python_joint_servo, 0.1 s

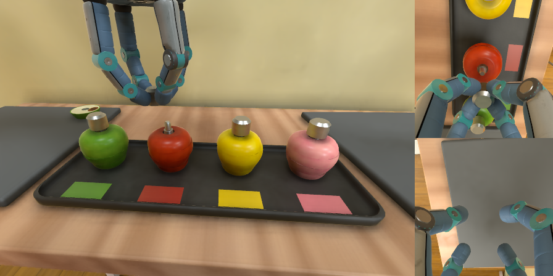R joints 106 89 -92 137 108 -79 117, 315 -292 127, -1 0 -100, 63 -77 0, 45, tips 0 -29 123, 29 0 123, 0 29 123, -29 0 123. L joints 107 39 -86 113 -74 75 -44, 355 46 103, -1 -2 -100, -73 -69 2, 12, tips 0 13 122, 13 0 122, 0 -13 123, -12 0 122. Torso joints 389. Base. Head -2 30. Camera 168 -3 155, 86 -3 -50, -3 -100 0
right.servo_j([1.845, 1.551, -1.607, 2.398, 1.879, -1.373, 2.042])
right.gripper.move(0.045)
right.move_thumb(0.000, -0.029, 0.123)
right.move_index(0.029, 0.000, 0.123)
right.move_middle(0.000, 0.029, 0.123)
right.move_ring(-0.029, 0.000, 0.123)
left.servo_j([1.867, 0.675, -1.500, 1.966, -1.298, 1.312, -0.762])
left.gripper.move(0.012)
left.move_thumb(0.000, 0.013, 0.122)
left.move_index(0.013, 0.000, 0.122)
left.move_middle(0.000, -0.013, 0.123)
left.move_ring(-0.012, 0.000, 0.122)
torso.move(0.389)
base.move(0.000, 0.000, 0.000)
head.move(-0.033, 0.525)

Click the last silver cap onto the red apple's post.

right.servo_j([1.847, 1.551, -1.606, 2.398, 1.882, -1.375, 2.042])
right.move_thumb(0.000, -0.028, 0.123)
right.move_ring(-0.028, 0.000, 0.123)
left.servo_j([1.866, 0.651, -1.512, 1.950, -1.307, 1.299, -0.756])
left.gripper.move(0.001)
left.move_thumb(0.000, -0.015, 0.101)
left.move_index(-0.024, 0.000, 0.089)
left.move_middle(0.000, 0.025, 0.087)
left.move_ring(0.024, 0.000, 0.087)
head.move(-0.030, 0.524)
